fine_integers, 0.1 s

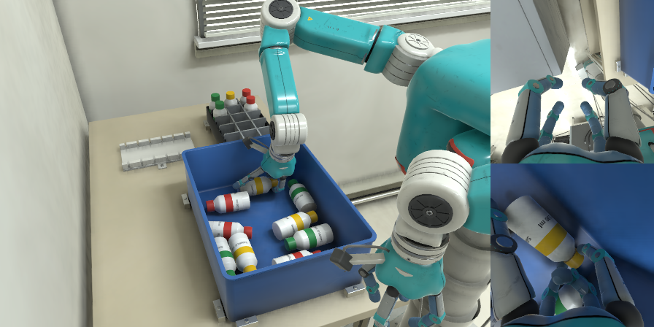R 359 -357 34, -7 -33 -94, -98 21 0, 72, tips 0 -103 102, 19 0 127, 0 -17 79, -18 0 127. L 482 123 201, -1 1 -100, 27 -96 -1, 43, tips 0 28 123, 28 0 123, 0 -28 123, -28 0 123. Base. Camera 818 296 693, -40 -69 -60, -86 50 -1
35897,-35673,3429,17926,-22261,3080,7219,0,-10261,10178,1916,0,12704,0,-1703,7940,-1777,0,12671,48195,12319,20062,-31017,-4286,174,4273,0,2812,12302,2775,0,12308,0,-2801,12330,-2815,0,12296,0,0,0

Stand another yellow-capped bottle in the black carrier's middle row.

35837,-35345,4987,18176,-22179,3067,7218,0,-10271,10177,1060,0,12401,0,-1691,7941,-982,0,12387,48209,12310,20059,-31016,-4286,176,4231,0,2794,12297,2809,0,12301,0,-2812,12327,-2801,0,12306,-1,-1,-2
